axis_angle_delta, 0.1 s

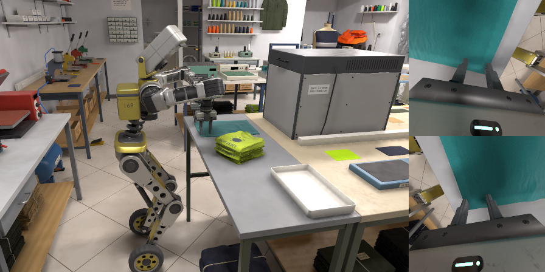R 336 -95 884, 0 0 -100, 100 -2 0, 40. L 344 101 884, 0 0 -100, -100 1 0, 40. Base. Camera -28 -1519 1457, 23 90 -38, 97 -24 2

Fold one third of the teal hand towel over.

right position: 0.0 0.0 -0.5; rotation: 0.51 -0.85 -0.15 0.1
left position: -0.1 -0.1 -0.5; rotation: -0.40 -0.92 0.04 0.1
base: 0.0 0.0 0.0
